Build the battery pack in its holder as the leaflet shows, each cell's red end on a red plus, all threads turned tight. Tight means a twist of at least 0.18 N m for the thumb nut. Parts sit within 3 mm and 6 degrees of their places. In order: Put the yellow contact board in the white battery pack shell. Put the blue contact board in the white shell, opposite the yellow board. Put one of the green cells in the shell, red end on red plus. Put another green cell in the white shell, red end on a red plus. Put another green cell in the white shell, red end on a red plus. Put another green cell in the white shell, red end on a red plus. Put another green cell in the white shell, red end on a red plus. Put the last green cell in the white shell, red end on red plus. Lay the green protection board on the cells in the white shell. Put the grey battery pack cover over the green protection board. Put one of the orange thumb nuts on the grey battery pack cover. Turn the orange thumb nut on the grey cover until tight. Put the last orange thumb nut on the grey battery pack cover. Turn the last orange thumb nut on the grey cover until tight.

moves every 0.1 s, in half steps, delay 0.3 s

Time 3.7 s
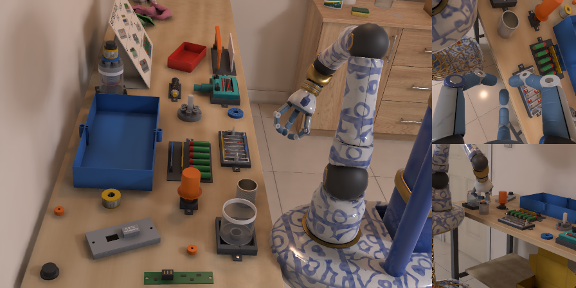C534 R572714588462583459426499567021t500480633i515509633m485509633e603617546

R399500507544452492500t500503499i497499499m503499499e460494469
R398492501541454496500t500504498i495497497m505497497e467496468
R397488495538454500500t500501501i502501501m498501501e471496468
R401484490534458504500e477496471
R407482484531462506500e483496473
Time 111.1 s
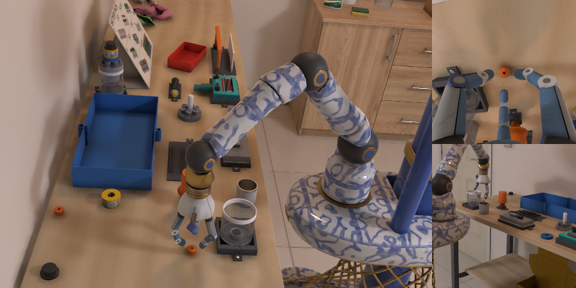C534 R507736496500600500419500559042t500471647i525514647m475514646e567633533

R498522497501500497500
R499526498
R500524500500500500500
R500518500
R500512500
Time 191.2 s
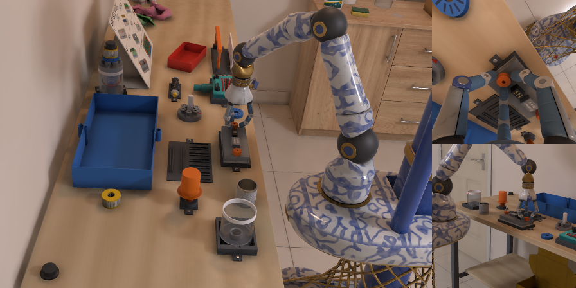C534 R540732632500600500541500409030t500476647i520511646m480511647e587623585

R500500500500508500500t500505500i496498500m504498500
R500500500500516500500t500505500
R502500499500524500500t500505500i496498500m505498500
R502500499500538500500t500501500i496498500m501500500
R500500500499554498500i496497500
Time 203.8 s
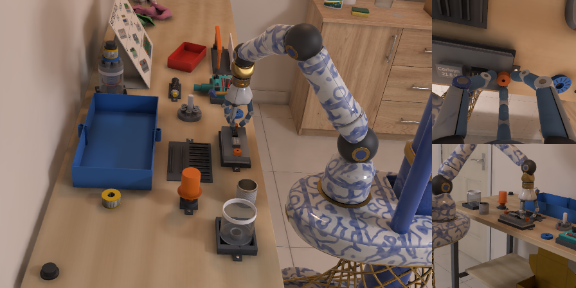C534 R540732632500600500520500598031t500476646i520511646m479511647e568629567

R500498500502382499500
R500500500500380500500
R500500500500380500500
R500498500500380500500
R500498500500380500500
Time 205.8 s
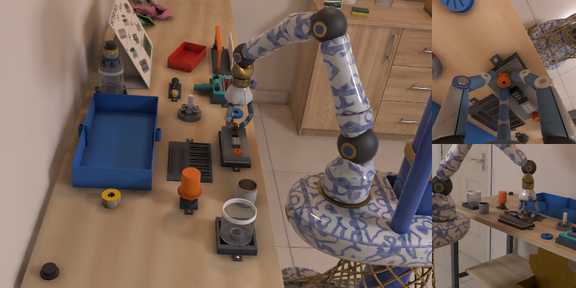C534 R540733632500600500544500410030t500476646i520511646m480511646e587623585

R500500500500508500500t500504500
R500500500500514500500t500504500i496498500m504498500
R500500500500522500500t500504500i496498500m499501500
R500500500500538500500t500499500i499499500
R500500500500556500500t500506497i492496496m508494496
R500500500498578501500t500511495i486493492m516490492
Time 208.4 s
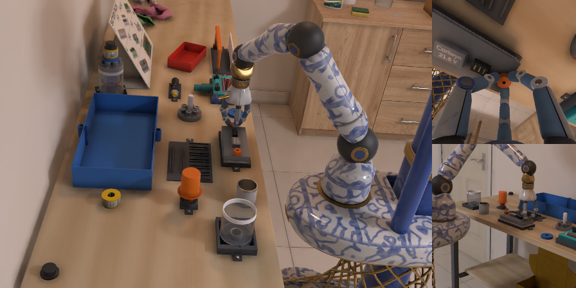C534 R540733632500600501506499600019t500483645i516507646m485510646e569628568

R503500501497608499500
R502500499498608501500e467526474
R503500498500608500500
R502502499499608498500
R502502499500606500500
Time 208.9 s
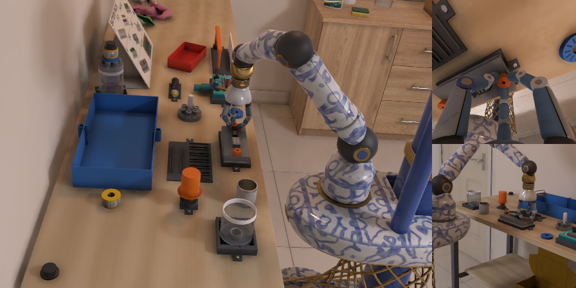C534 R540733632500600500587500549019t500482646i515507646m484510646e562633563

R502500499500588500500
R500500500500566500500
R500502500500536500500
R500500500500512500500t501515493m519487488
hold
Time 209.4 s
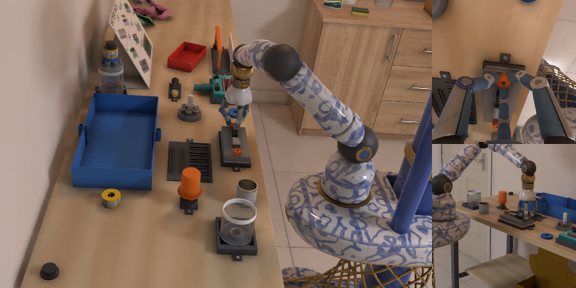C534 R540733632500600501591500458019t500482646i515507646m484509646e555640557

Rt501513494i483494491m516489490
Rt501510495i487495493m513491493
R500500500500496500500t500503499i495498498m505497498
R500500500500492500500t500499500i501500500m499500500
R500502500500482500500t500499500i501500500m499500500
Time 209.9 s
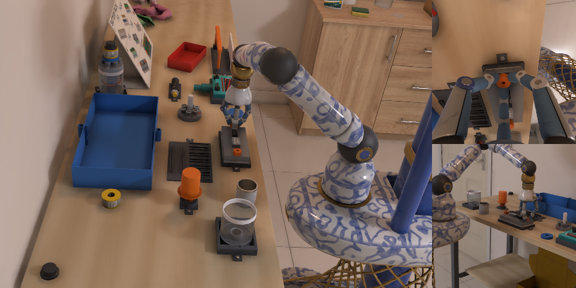C534 R540733632500600500583500444019t500482646i515507646m483509646e554642556

R500502500500468500500t500498500i501501500m499501500
R500500500500436500500t500498500i501501500m499501500e513486509
R500496500500406500500i501501500m499501500
R500494500502390499500
R500494500502388499500i502501500
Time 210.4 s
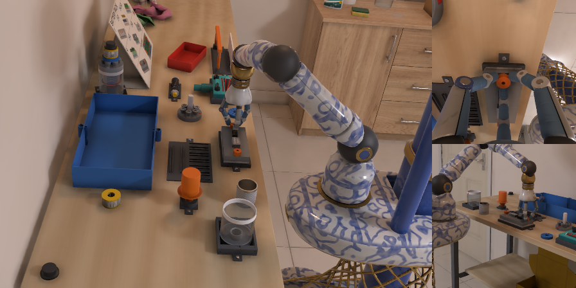C534 R540733632500600500592500461024t500479646i517509646m481510646e555640557

R500496500500388500500i502501500
R500498500500388500500i502501500
R501498502501388502500t500499500i501501500
R502498499501388502500i501501500
R500498500502388499500
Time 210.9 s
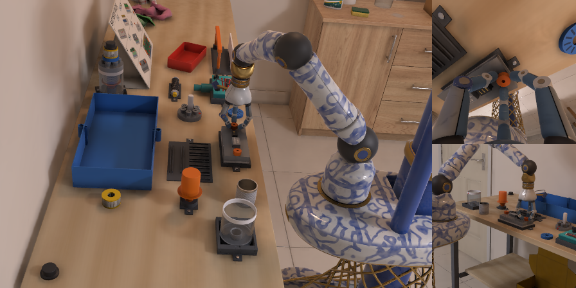C534 R540732632500600500582500557027t500478646i519510646m481511646e562633562

R500500500502386499500
R500500500500388500500t500499500i500501500m499501500
R500500500500388500500e521490518
R499498498500388500500
R499500498500388500500
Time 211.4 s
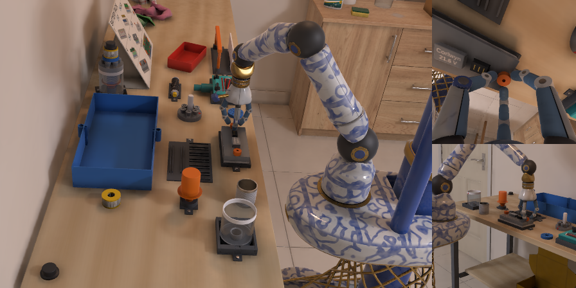C534 R540732632500600500492500600029t500477646i520511646m480511646e570627569

R501498502500388500500i501500500
R500500500502388499500
R500500500503388501500
R500500500500388500500
R500500500500388500500
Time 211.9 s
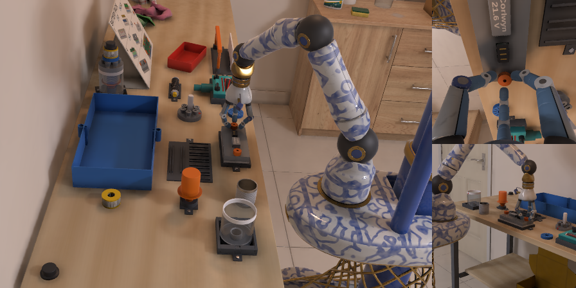C534 R540732632500600500410500543031t500477646i520511646m480512646e576625575

R500498500500388500500
R502498499502388499500
R500500500503388501500
R500502500501388502500
R500502500500390500500e509500511
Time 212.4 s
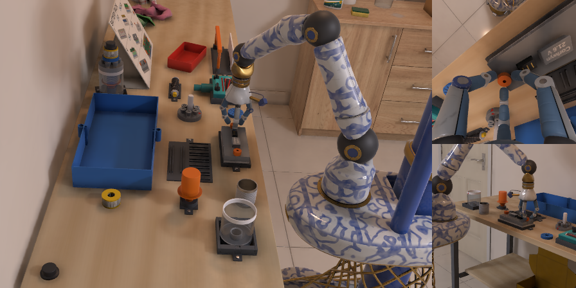C534 R540732632500600500417500444031t500477646i521511646m480512646e581623580

R500502500500408500500
R499502498502428499500
R503502501500460500500
R500502500500486500500
R500500500
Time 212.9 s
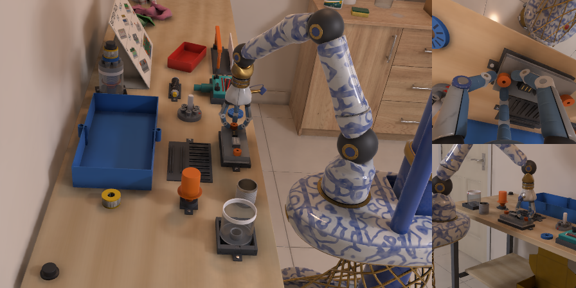C534 R540733632500600500496500400031t500477646i521511646m480512646e585623583

hold
hold
hold
R500500500500504500500t500504500i496498500m504498500
R500500500500508500500
R500500500500516500500t500504500i496498500m504498500
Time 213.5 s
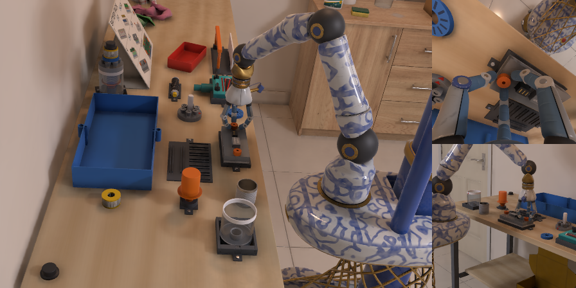C534 R540733632500600500508500400031t500477646i521511646m480512646e585623584

R500500500500524500500t500504500i496498500m500499500
R500500500500538500500t500504500i496498500m499500500
R500500500500554500500t500499500i499500500m501499500
R500500500498578501500t500506497i491495495m512493495
R500500500498598501500t500511494i484492491m517490491
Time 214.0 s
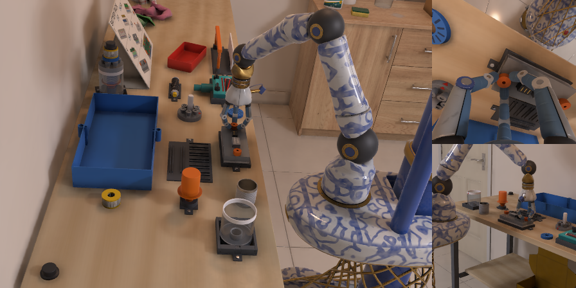C534 R540733632500600500494500400023t500481647i517509647m482511647e585623583

R500500500499606498500t500514494i482491490m518489490
R500500500499608498500t500515492i480491488m519487488
R500498500498608501500t500516492i477490486m521486487
R500498500498610501500t500518490i475488484m523484485
R500498500500610500500t500519490i474488483m524484484
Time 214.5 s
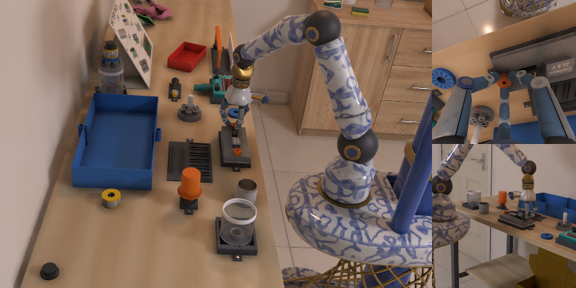C534 R540733632500600500423500436020t500483646i516507646m484511646e582623581

R500498500500608500500e477506479
R501500502498608501500
R501500502497608499500
R501498502499608498500
R501498502500608500500
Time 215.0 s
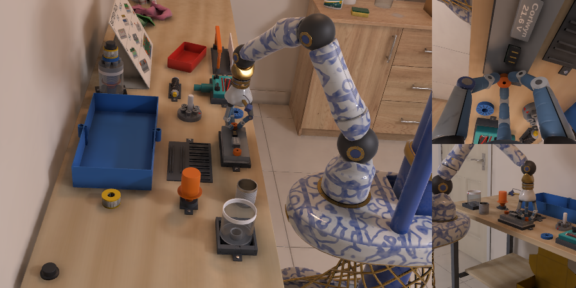C534 R540733632500600500405500531019t500483645i515508646m484510646e578624576

R501500502500608500500
R501500502498610501500
R501500502500610500500e472514475
R503500501500608500500
R503500501500608500500
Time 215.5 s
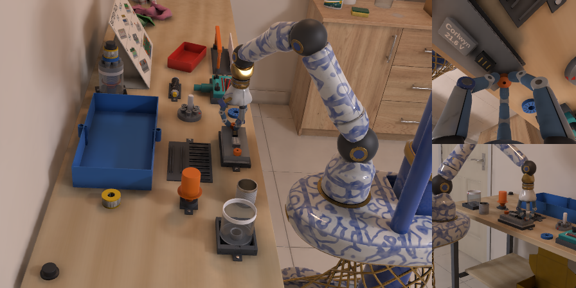C534 R540733632500600500475500597019t500483645i515508646m484510646e572627571

R503500501498610501500
R503500501498610501500m522483484
R503500501500608500500i472492483m520480484e467526474
R503500501499608498500
R503500501499610498500t501517491i472499486m516479487
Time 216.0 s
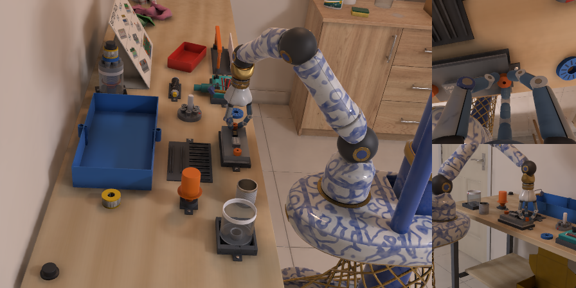C534 R540733632500600500568500573019t500483646i517504646m487513646e565631565

R503500501498610501500t501519490i469499484m517477485
R503500501500604500500t501519490i469500484
R503500501500574500500t501519490i468502484m516475485e478526483
R502500499500540500500t501519489i472505486m516472484
R500500500500500500500t501519489i472506486m514469483
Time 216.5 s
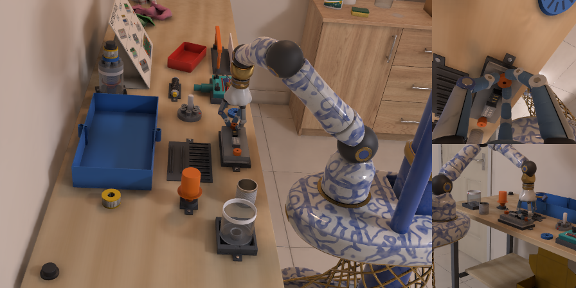C534 R540733632500600500598500483018t500483646i516500645m488514645e557638559

Rt501519489i473508487m513467483
R500500496t501519489i475508488m514466482
hold
Rt501519490i475509489
Rt501519489
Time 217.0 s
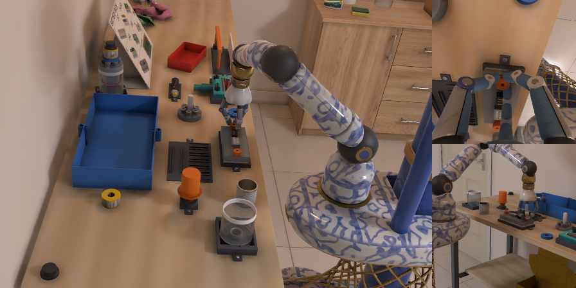C534 R540733633500600501593500463016t500484645i512500643m487516646e554641558

Rt501519489
R499500491498504501500t501519489i475509488
R500502488498510501500t501519489
R500502488497512499500t501519489
R498502489499512498500t501520489
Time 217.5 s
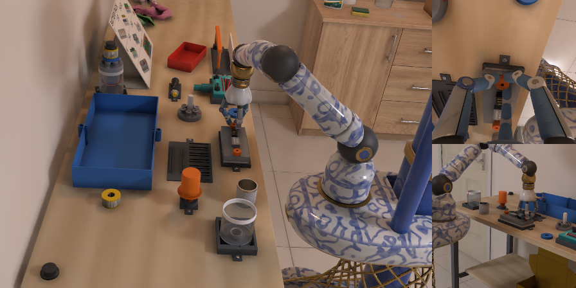C534 R540733633500600501593500463016t500483645i511501644m486515646e554641557

R499500498500500500500t501520489
Rt501520489
Rt501519489i476509489
Rt501519489
Rt501519489
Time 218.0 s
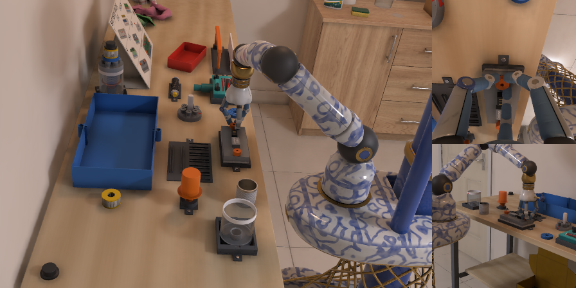C534 R540733633500600501591500458016t500484645i511501643m486515646e554641557

R500500496t501519489
Rt501519489
hold
hold
hold
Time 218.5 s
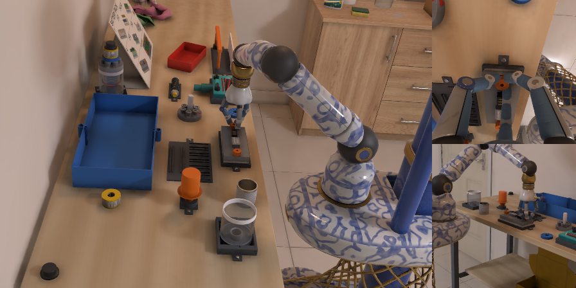C534 R540733633500600501591500458016t500484645i511502643m486515646e554641557

hold
Rt501521489i482500491m517468481
Rt501521489i496491497
Rt501521488i507490503m517469481
R496500498t501522488i508489503
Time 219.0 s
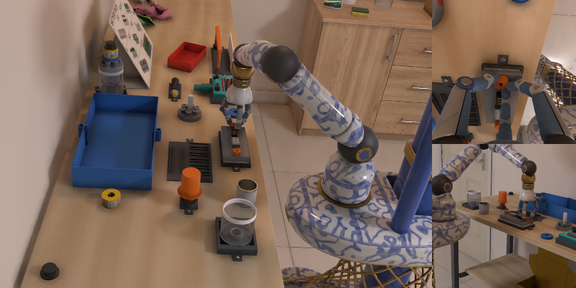C534 R540733633500600500591500458019t500482646i496515639m486513646e554641557

Ri509488503
hold
Rt500524487i510487503
Ri510486503m516471482
Ri511485503m516472482
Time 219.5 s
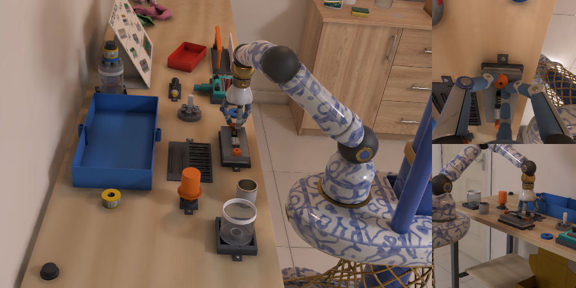C534 R541733633500600500591500457018t500480646i496514640m486512646e554641557

Rt500524486i512484502
Ri512483502
Ri512482501m516473483
hold
Rt499525485i510481500m515474483
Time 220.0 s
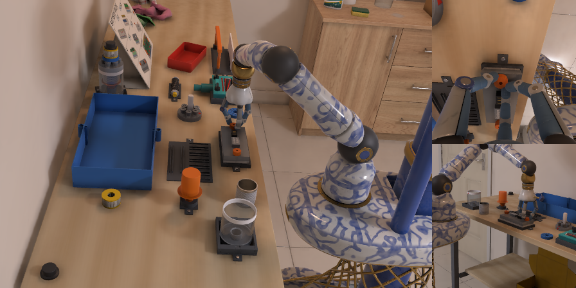C534 R541733633500600500590500457018t500480646i498513641m487512646e554641557

hold
Rt499526486i510480500m515475484
hold
hold
Rt499526486
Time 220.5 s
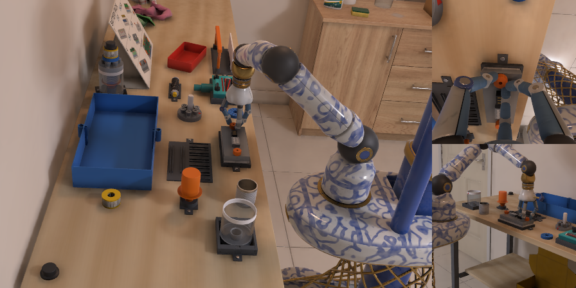C534 R541733633500600500590500457017t500479646i499513641m488511645e554641557

Rt499526486
Rt499526486i510479500m515476485
Rt499526486i510479499
Rt499526486
Rt499526486
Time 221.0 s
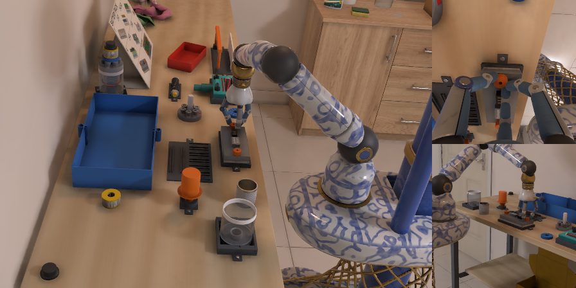C534 R541733633500600500590500457017t500479646i499513641m488511645e554641557

Rt499526486m514476485
Rt499526486
Rt499526486i510478499
Rt499526486
Rt499523487i507483499m516480486
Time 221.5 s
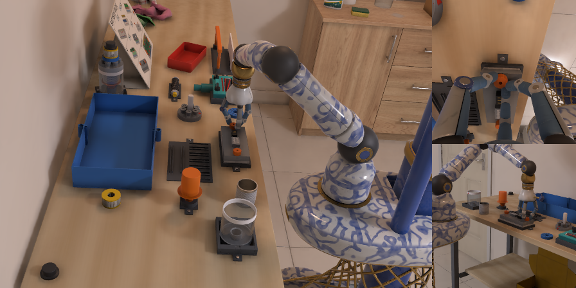C534 R541733633500600500590500457017t500479646i499513641m488511645e554641557

Rt499511495i503492500m506490495
R496498500t500499500i501500500m499500500
Ri501500500
R496498500t500498500i502501500m498500500
R497494499t500498500i503500501m498499500
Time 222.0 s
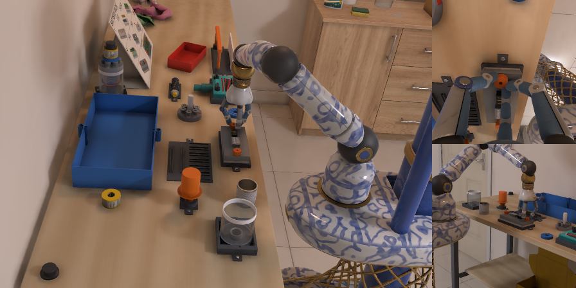C534 R541733633500600500590500457018t500479646i499513641m488512645e554641557

R498490501t500496500i504500500m497499499
R498480501t500491500i519504503m489502500
R500466500t500490500i526507504m486503500
R502444499501500502500t500494500i523502504m489503501
R502424499503500505500i513499503
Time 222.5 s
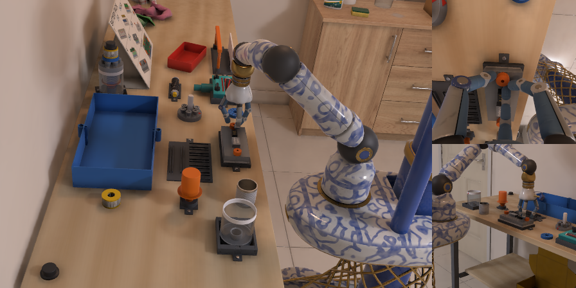C534 R540731633500600500591500458025t500475646i503515641m484514646e555640557

R502412499504498507500
R502410499506498506500
R502424499506500506500e528478480
R501442497
R501462497501500502500
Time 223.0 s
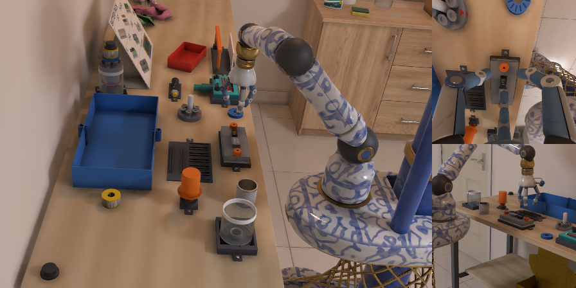C534 R540713633496600503591505458050t500467646i528517646m472517646e562633554

R503476501
R502488499
R500494500
hold
hold
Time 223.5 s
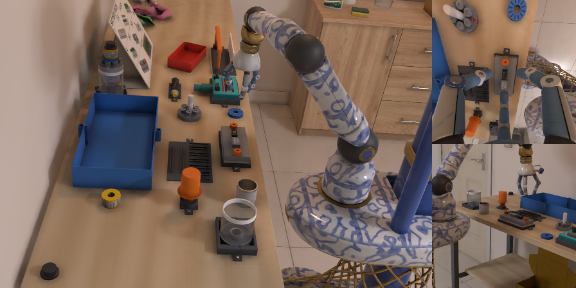C534 R541701632493600506590509458050t500467646i528517647m472517646e567629550

hold
hold
hold
hold
hold
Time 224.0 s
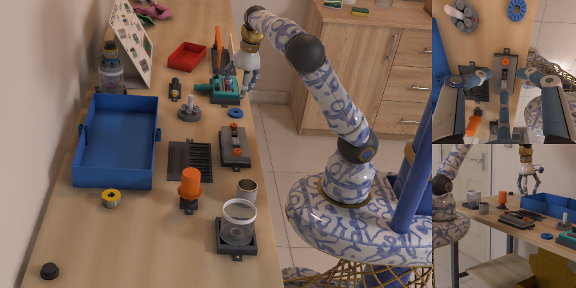C534 R541700632493600506590508458050t500467646i528517647m472517646e567629550

hold
hold
hold
hold
hold
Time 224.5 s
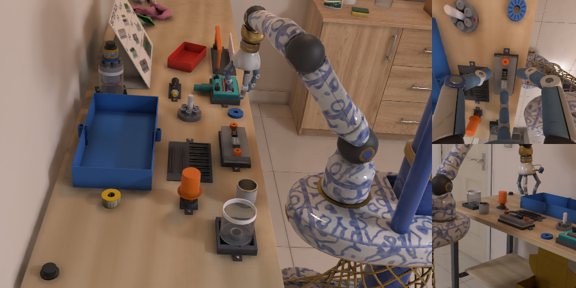C534 R541700632493600506590508458050t500467646i528517647m472517646e567629550

hold
hold
hold
hold
hold
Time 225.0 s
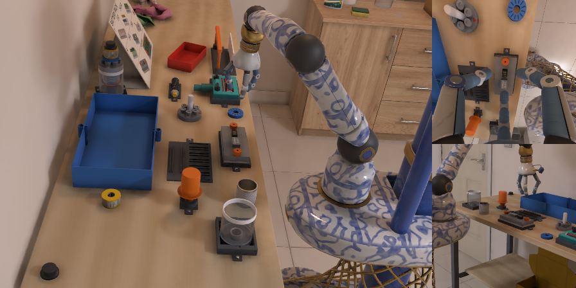C534 R541700632493600506590508458050t500467646i528517647m472517646e567629550

hold
hold
hold
hold
hold
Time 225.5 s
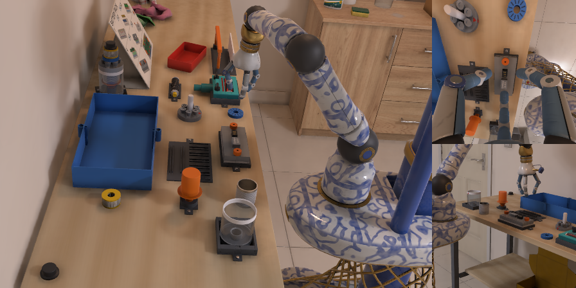C534 R541700632493600506590508458050t500467646i528517647m472517646e567629550

hold
hold
hold
hold
hold
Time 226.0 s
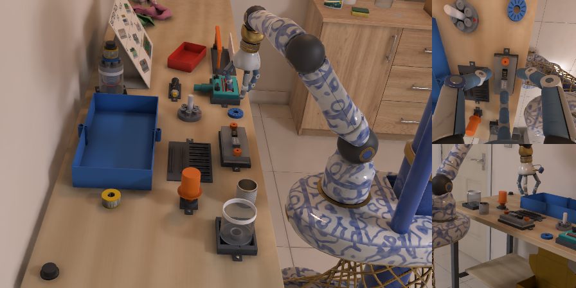C534 R541700632493600506590508458050t500467646i528517647m472517646e567629550

hold
hold
hold
hold
hold
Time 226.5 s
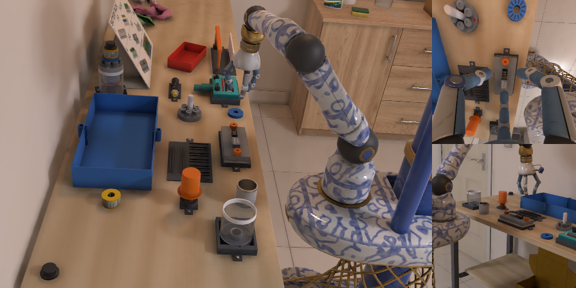C534 R541700632493600506590508458050t500467646i528517647m472517646e567629550

hold
hold
hold
hold
hold
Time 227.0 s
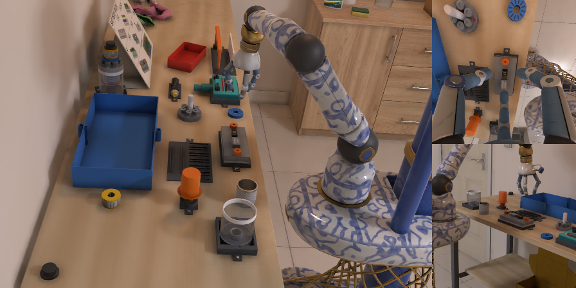C534 R541700632493600506590508458050t500467646i528517647m472517646e567629550

done
